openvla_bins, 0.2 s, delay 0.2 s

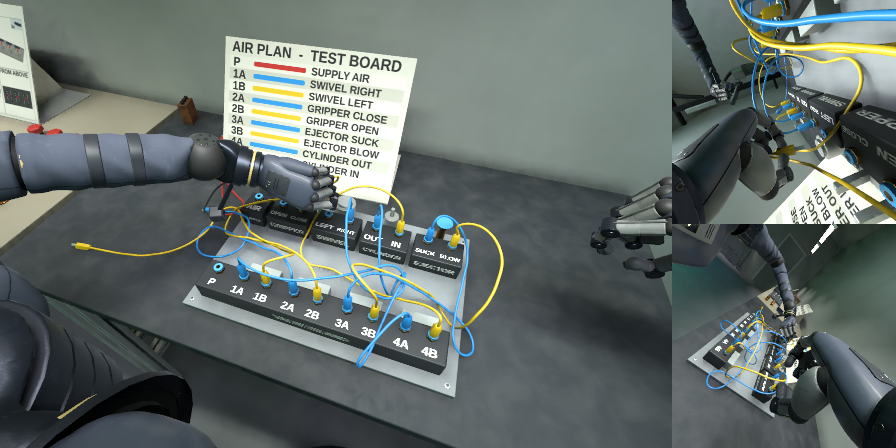R 313 39 376, -36 42 83, -88 -44 -16, 13, tips 17 27 106, 17 67 108, 6 43 74, -10 40 66, -22 39 60. L -9 -67 606, 68 -18 72, -67 -57 49, 0, tips 16 -35 106, 20 -55 107, 7 -46 62, -10 -43 56, -22 -42 51. Base. Head 26 49. Camera 524, 0 -66 -75

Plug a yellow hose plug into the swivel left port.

128 128 128 128 128 128 35 128 128 128 128 128 128 128 128 128 128 128 128 128 128 128 128 129 130 128 128 128 0 128 134 132 127 122 132 128 128 128 127 127 127 128 128 128 128 128 128 128 128
